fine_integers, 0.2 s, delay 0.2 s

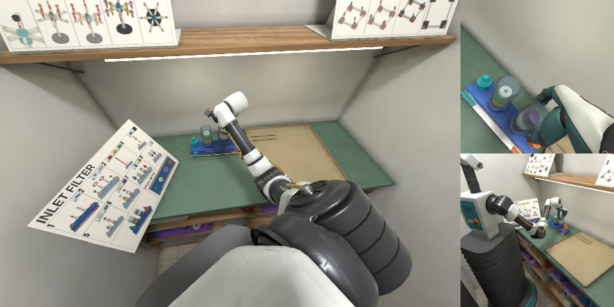R 535 -389 155, 0 1 -100, 95 -31 0, 51, tips 15 14 124, 24 79 125, 6 79 125, -10 41 58, -21 40 53. Base. Head -38 50. Camera 58 -52 669, 50 -39 -77, -62 -79 1
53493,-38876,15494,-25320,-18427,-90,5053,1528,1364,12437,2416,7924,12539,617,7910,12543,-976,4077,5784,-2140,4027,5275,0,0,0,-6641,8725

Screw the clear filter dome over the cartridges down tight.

53576,-38897,15486,-31001,-4885,64,3585,1620,2709,12336,2305,7224,12463,606,7227,12424,-1063,4199,5663,-2098,4053,5222,0,-3,-2,-6641,8724
